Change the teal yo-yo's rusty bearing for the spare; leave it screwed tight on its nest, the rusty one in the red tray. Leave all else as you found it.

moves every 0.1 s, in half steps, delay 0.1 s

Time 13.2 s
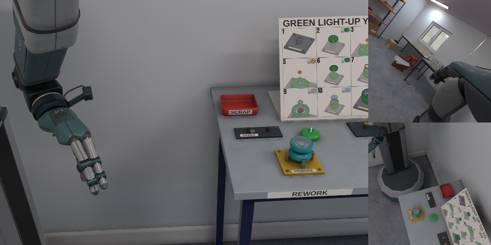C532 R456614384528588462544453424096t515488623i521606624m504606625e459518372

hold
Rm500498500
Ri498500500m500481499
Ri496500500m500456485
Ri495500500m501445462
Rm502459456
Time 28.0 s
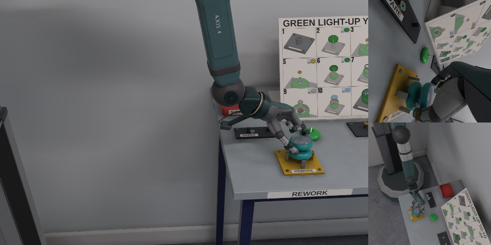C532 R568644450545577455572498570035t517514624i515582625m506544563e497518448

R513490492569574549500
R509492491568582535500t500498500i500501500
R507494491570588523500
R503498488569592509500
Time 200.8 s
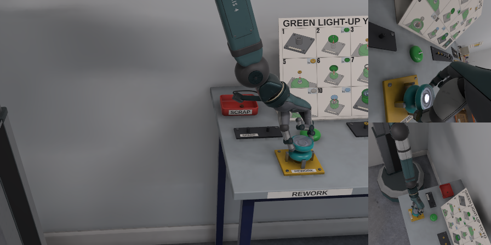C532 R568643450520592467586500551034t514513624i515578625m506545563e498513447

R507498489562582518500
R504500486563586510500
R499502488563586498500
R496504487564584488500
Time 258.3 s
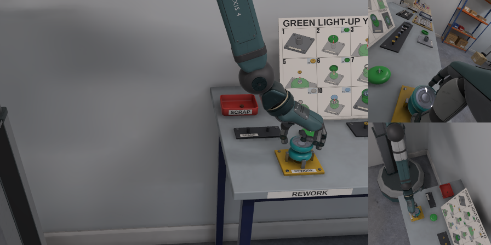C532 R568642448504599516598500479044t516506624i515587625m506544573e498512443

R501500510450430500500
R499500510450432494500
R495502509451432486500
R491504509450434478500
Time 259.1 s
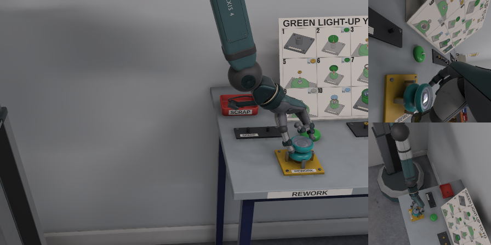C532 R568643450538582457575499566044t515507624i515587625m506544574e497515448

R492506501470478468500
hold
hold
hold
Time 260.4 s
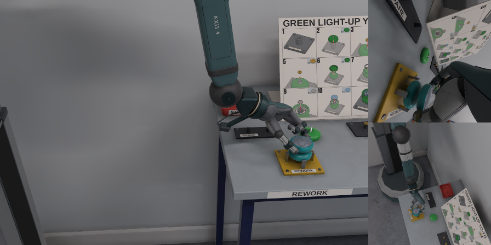C532 R568643450560564451563500577036t515511624i515580625m506544574e496522449

R506494497531524528500t501514499i502487499
R513492496554548549500t501512499m500500497
R513492492566566551500t501514499i501486498m500500497
R511494491568578541500t502514499m500500497
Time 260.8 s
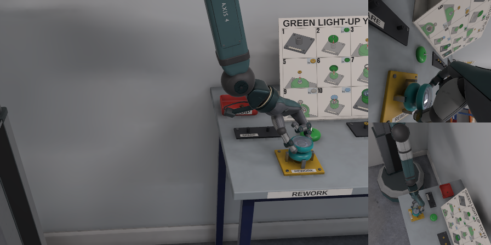C532 R568643449529588462581498558034t515513624i516579626m506544571e498513447

R507496491567584526500m500500497
R503498488567590514500m500500497
R499500488566590502500
R496502487566588490500m500500497
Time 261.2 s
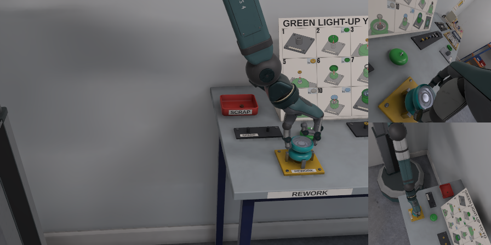C532 R568642449501600504600499496033t514513624i515578625m506544567e498512443

R493504489567584478500
R491506491571576466500
R489510495571566450500t504514498m500501498
R489510495567552444500
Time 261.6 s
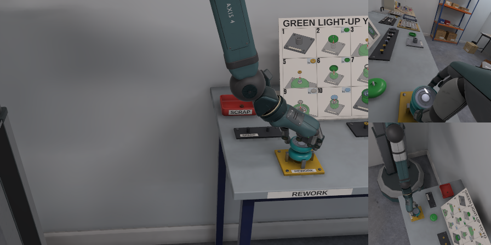C532 R568643448528587541583500445033t514513624i515578625m506544565e497516441

R491506495543530461500
hold
R500500500
hold
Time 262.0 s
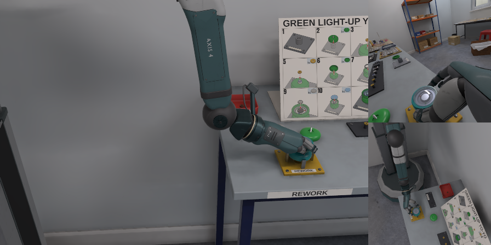C532 R568643448559560554567500426033t515514624i515579625m506545563e494529440

Rt502510499i501489499
Rt501503500i500496500
R500498500498498502500t500499500i500501500
R502498500498498504500t500497500i500503500
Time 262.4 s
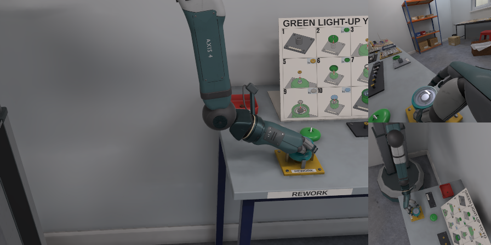C532 R568643448559560554567500426035t515513624i515580625m506545563e494529440

R502498500493496507500t500495500i500505500
R506496503475484523500t500494500i500507500m500499505
R510494503457468539500t500496500i500505500m500498507
R509492505448456542500i500502500m500498508
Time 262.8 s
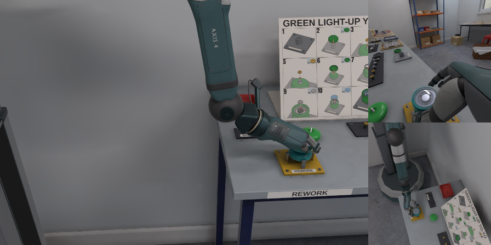C532 R568643448547573549574499432043t515507624i515586625m506544566e495525440

R507492505447448538500m500500506
R507492507446442530500m500501504
R507494507447438522500
R505498509450434514500
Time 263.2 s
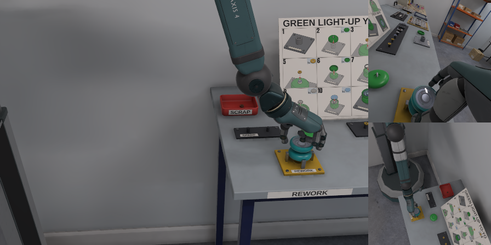C532 R568643449509596525594499467044t515506624i515587625m506543573e498514441

R505498511449432506500m500500501
R501500510450430500500
R497500510450430494500
R495502509449432486500
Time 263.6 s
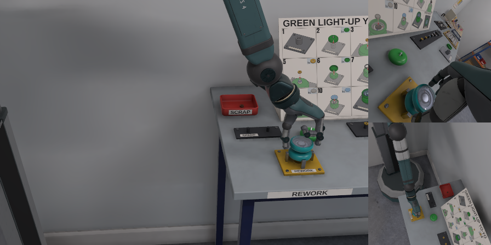C532 R569642449503599488598500519044t515506624i515587625m506544574e498512444

R491504509450434478500
R489506507449440470500
R489506505450446464500
R490508503449452455500
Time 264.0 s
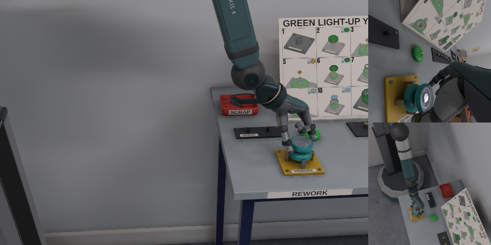C532 R568643449533585460578499562044t515506624i515587625m506544574e498514447

R490510503454460452500
R494506501470478468500
hold
hold
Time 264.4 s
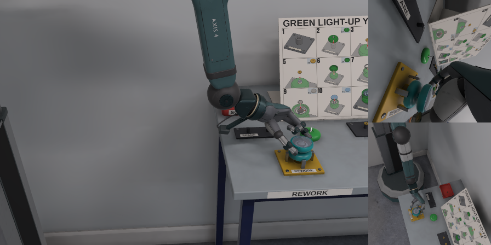C532 R568643450563560451561500579044t515506624i515587625m506544574e495523449

R500500500
Rt500505500i500495500
R500500500502500502500
R500498500504502502500t500505500i500495500
R500498500504502502500t500504500i500495500
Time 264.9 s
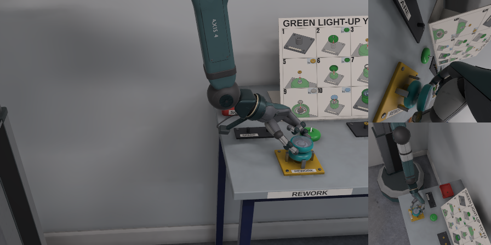C532 R568643450563560451562500579038t515510624i515583625m506544574e495523449

R500500500503502504500t500504500i500495500
R500500500503502504500t500499500i500499500
R500500498503502504500t501504500i501496500m500500499
R500500498503502504500t501510499i501491499m500500497
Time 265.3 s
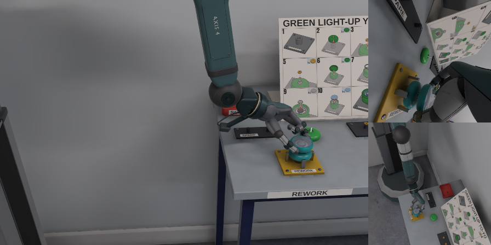C532 R568643450560564451563500577036t515511624i515580626m506544574e496522449

R500498498507506509500t501513499i501487498
R506494497531524530500m500500497
R513492496554548549500t501514499i501485498m500500497
R513492494567566549500m500500497
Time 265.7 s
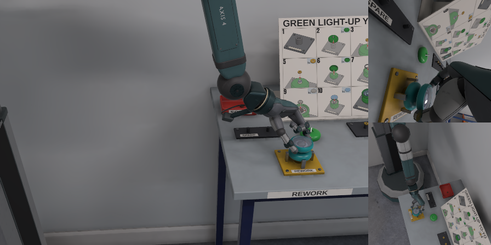C532 R568643450536584459577499564033t514513624i515579625m506544570e497515448

R511492491568578541500m500500497
R507496489567584526500m500500497
R503498488567590514500
R499500490566590502500t503514498m500500497
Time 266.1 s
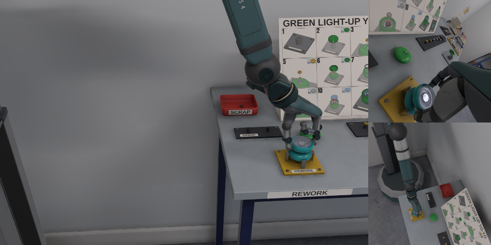C532 R568642449501600498600499505033t514513624i515579625m506544567e498512444

R496502487568588490500
R493504489567584476500
R491506491571576464500m500501498
R489510493570566452500
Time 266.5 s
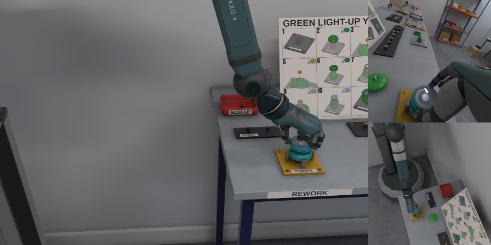C532 R568643448522590536587499451033t514513624i515578625m507544564e498514441

R489512495567552446500
R490508497543528463500
R496502498516510484500
R500500500
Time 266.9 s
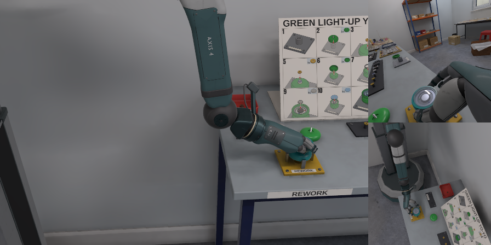C532 R567643448559560554567500426033t514513624i515579625m507545563e494529440

hold
Rt502510499i501489499
R500500500498500502500t501503500i501496500
R500500500498498502500t500499500i500501500
R502500500498498502500t500497500i500503500
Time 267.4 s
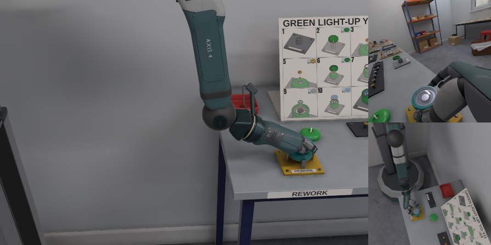C532 R567643448559560554567500426034t514513624i515579625m507545563e494529440

R502498500493496507500t500495500i500505500
R506494503475484523500t501493500i500507500m500499505
R510492503457468539500t501496500i500505500m500498507
R509492505448458542500i500502500m500498507
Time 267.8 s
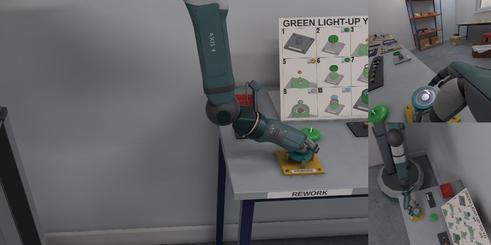C532 R568643448547573549574499432043t515507624i515586625m507544566e496521440

R509492505447450538500m500500506
R509494507446442530500m500501504
R507494509447436522500m500501503
R503498508448434514500
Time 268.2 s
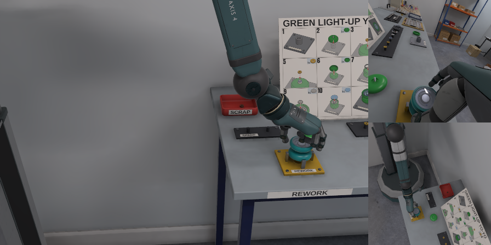C532 R568643449510596525594499467044t515506624i515587625m507543573e498513442

R503498508451432506500
R501500510450432500500
R497500510450430494500
R495502509449432486500
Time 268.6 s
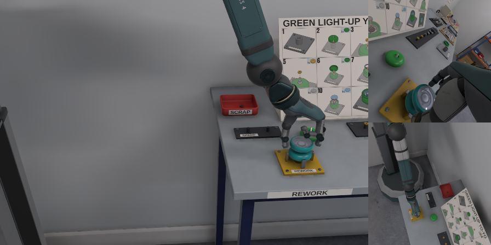C532 R569643449502600493599499512044t515506624i515587625m506544574e498512444

R493504509448434479500
R491504507449440472500
R489506505450446464500
R488508503449452453500
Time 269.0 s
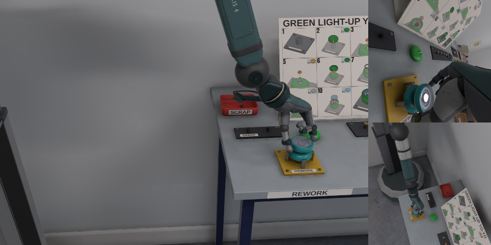C532 R568643449533586460578499562044t515506624i515587625m506544574e497515448

R490510503454460452500
R494506501470478468500
hold
hold
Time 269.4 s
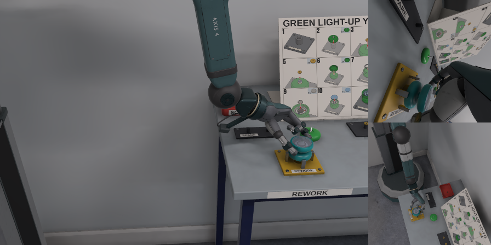C532 R567643450563560451561500579044t515506624i515587625m506544574e495523449

R500500500
Rt500506500i500495500
R500500500502500502500
R500500500504502502500i500495500
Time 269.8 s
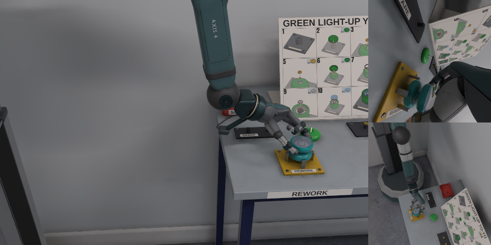C532 R567643450563560451562500579040t515509624i515584625m506544574e495523449

R500498500504502502500t500504500i500495500
R500498500503502504500t500504500i500495500
R500500500503502504500t500501500i500498500
R500500500503502504500t500506500i501494499m500500499
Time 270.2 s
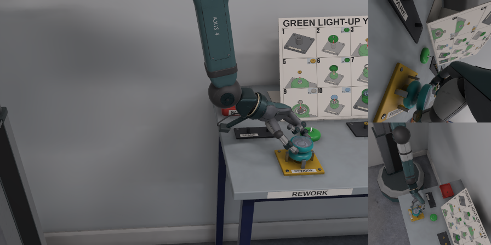C532 R567643450560563451563500578035t515512624i515580626m506544574e496522449

R500500500503502504500t500511499i501489499m500500497
R500498498507506509500t501513499i501488499
R507494495531524530500t501515499i501486499m500500497
R513492496554548549500m500500497
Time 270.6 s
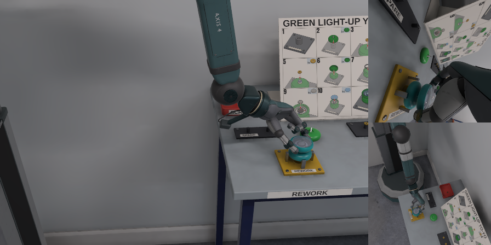C532 R567643450554570453566499575033t514514624i515580625m507544571e496521449

R513492494566566551500i501486498m500500497
R511494491568578541500t502514498m500500497
R507496489567586526500
R505498489567590514500t503514498m500500497
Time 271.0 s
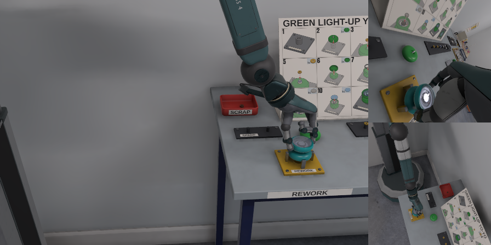C532 R568643449508598480595499531033t514513624i515579625m507544567e498512446

R501500488566590502500
R496502487566588490500m500500497
R493504489567584476500
R489506491571578464500
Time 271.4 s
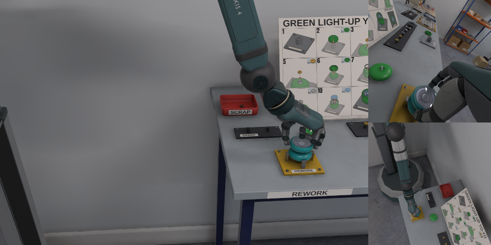C532 R568643449512596527593499464033t514514624i515579625m507544564e498513442

R489510493570566452500m500501499
R489512495567552446500
R490508497543528463500
R496502498514508486500
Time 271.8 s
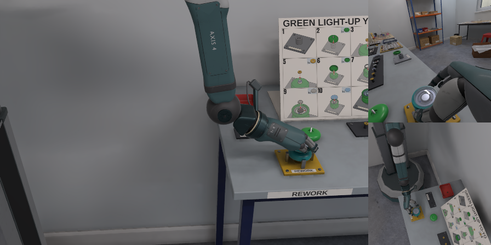C532 R567643448557563553568501427033t515514624i515579625m507545563e495526440

R500500498502502496500
hold
hold
hold
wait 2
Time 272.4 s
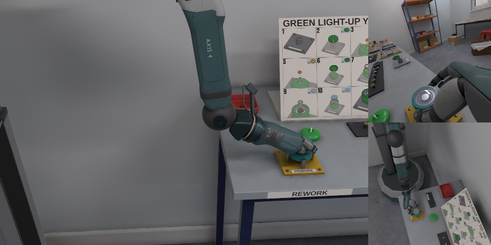C532 R567643448560559554567500426033t515514624i515579625m507545563e493529440

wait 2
R502500498498500500500t501507500i501493500
R502500498498498502500t499500500i501500500
R502500500498498504500t500498500i500503500
R502498500493496507500t500497500i500505500
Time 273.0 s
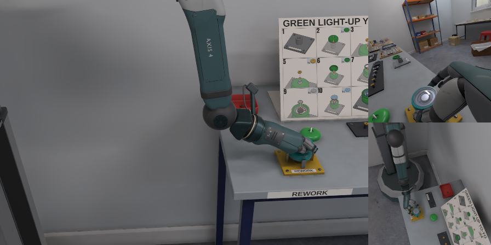C532 R568643448558561554568500426036t514512624i515580625m507545563e494529440

R506496501475484523500t500494500i499507500m500499503
R510492503457470539500t501494500i500505500m500500506
R509490505448458542500t501497500m500500506
R507492505447448538500m500500506
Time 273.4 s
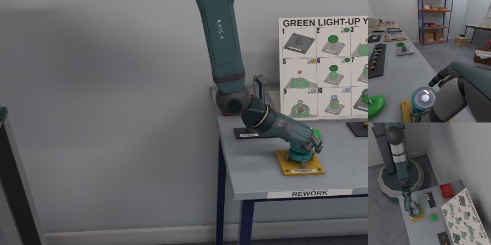C532 R568643448531585542581499442044t515506624i515587625m507544568e497517441

R507494507446442530500m500499505
R507496509447436522500m500499504
R505498509450434514500
R503498508451432506500
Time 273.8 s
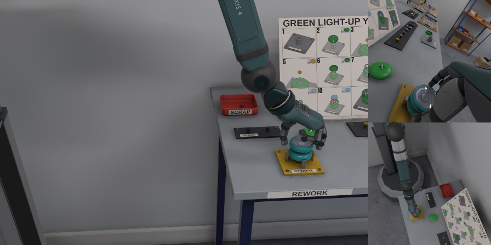C532 R568643448504599516598499479044t515506624i515587625m507543573e498513442

R501498510450430500500
R497500510450430494500
R495502509449432486500
R493504509450436478500
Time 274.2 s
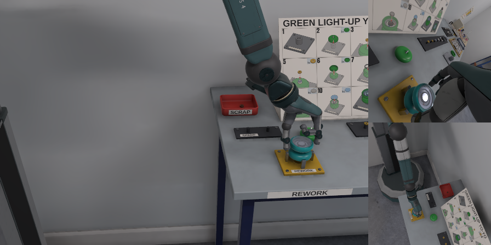C532 R568642449507598480595500531044t515506624i515587625m507543574e498512445

R491506507449440470500
R489506505448446463500
R489508505449452455500
R490510503454462452500
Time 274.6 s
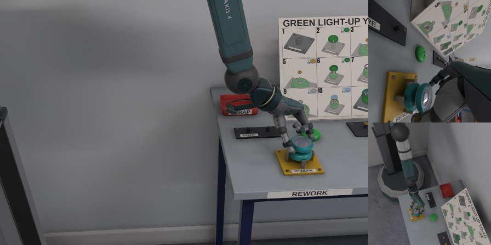C532 R568643450549574454569499572044t515506624i515587625m507543574e497518449

R492506501470478468500
hold
hold
hold
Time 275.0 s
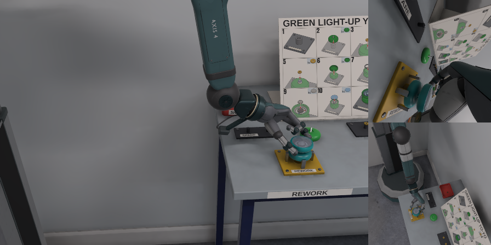C532 R567643450563560451561500579044t515506624i515587625m507543574e495523449

R500500500502502502500t500505500i500495500
R500500500504502502500
R502500500504502502500t500505500i500495500
R502500500503502504500t500504500i500495500
R500498500503502504500t500504500i500495500
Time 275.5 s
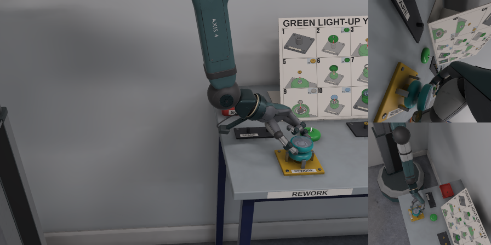C532 R568643450562561451562499578037t515511624i515582625m507543574e495523449

R500498500503502504500t500499500i500499500
R500498498503502504500t500504500i501496500
R500498498507506509500t500509499i501491499m500500497
R506496497531524530500t500513499i501487498
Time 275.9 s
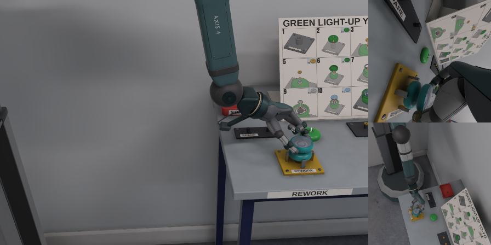C532 R568643450558565452564500577035t515512624i515580626m507543574e496521449

R513492496554548549500i501487498m500500497
R513490492567566549500t502514498i501486498m500500497
R511492491568578541500m500500497
R507496489567584526500m500500497
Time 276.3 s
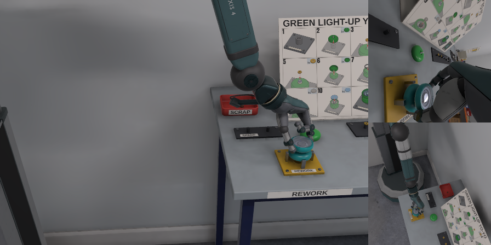C532 R568643449523591466585498552033t515513624i516579625m507543570e498513447

R503498488567588514500t502514499m500500497
R499498490566590502500
R497502488568590490500m500500497
R493504489569584476500
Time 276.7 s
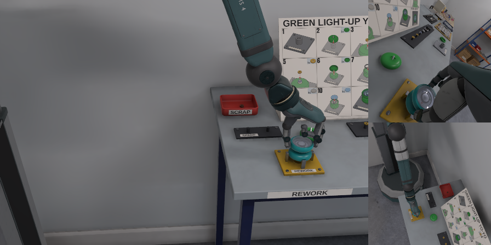C532 R568643449502599510599499488033t514513624i515579625m507543566e498513443

R489506491569576464500
R489510493570566452500t503514498m500501499
R489510495567552446500
R493506495543530461500
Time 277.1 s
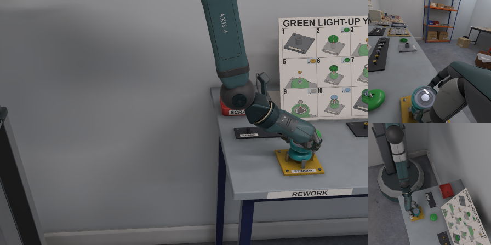C532 R568643448547572550573500431033t513513624i515578625m507544564e495526440

hold
R500500498t505513499m500501499
hold
Rt504510500i500489499
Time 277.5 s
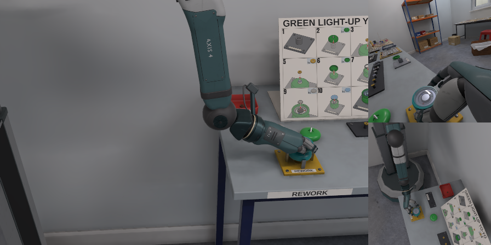C532 R568643448559560554567500426033t513514624i515579625m507545563e493529440

R500500498498500500500t501503500i500496500m500499500
R500500498498500502500t500499500i500501500m500499501
R500500498498500504500t500497500i501503500
R502500498493496507500t500495500i500505500
R506496501471482525500t501494500i500507500m500499505
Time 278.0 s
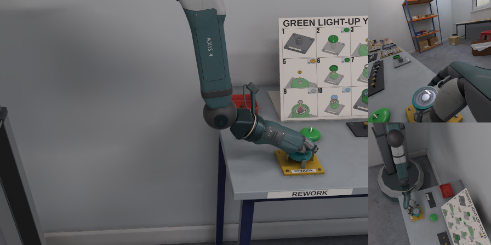C532 R568643448558561554568500426036t513512624i515581625m507544563e494529440

R510492503450464544500t502496500i500505500m500499507
R511490505440450545500i500502500m500499507
R509492505439440539500m500500506
R509492507440432529500
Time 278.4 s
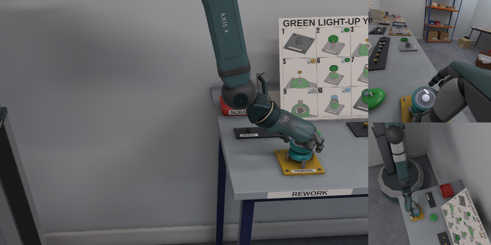C532 R568643448523590537587498450043t515507624i515587625m507543571e498515441

R505494509441426519500
R503498510442424509500
R501500512447428504500
R499500508468454500500
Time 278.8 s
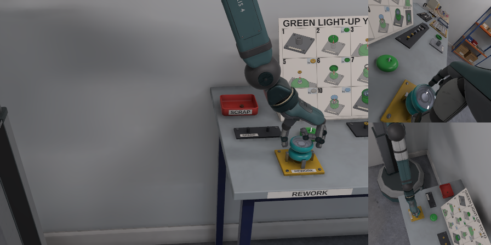C532 R568643449501600499600499504044t515506624i515587625m507543574e498513444

R500498502488484499500
R500500500
hold
Rt500506500i500495500m500500501
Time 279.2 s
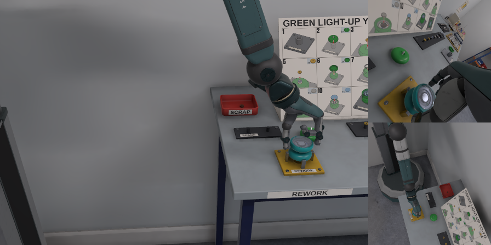C532 R568643449502599489598500518044t515506624i515587625m507543574e498512444

R500500502502502500500
R500500502504504502500i500495500
R500500500504504502500t500504500i500495500
R500500500502504500500t501499500i500495500
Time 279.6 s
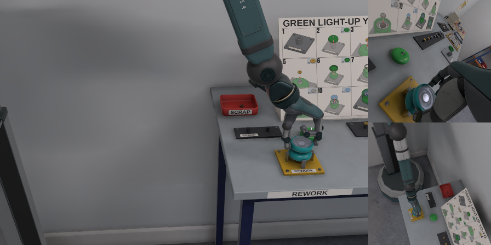C532 R568643449501600490599500516037t515511624i515582625m507543574e498512444

R500500500502504500500i500499500
R500500498502504500500t501504500i500496500m500500499
R498500498502504500500t500510500i500491499m500500497
R498500498506510501500t500514499i501487498
